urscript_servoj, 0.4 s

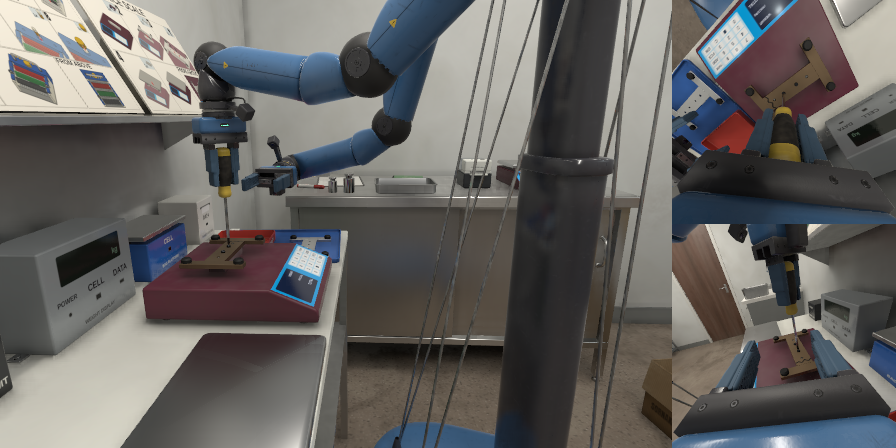R joints 38 8 67 83 -103 74, 473 -252 211, 40 91 -6, 91 -40 0, 70. L joints -37 40 61 0 -101 -25, 546 -132 244, 0 0 -100, 88 48 0, 31. Torso joints 831. Base. Camera 463 740 363, -16 -96 -25, -99 17 -1
servoj([0.6700, 0.1439, 1.1693, 1.4439, -1.7999, 1.2903]) # right
rq_move(65) # right
servoj([-0.6390, 0.7014, 1.0647, 0.0027, -1.7650, -0.4325]) # left
rq_move(171) # left
set_torso([0.831])
set_base([0.000, 0.000, 0.0000])

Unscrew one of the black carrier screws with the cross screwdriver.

servoj([0.6700, 0.1434, 1.1703, 1.4440, -1.8000, 1.2904]) # right
servoj([-0.6358, 0.7079, 1.0479, 0.0023, -1.7545, -1.2755]) # left
rq_move(255) # left
set_base([0.000, 0.000, 0.0004])
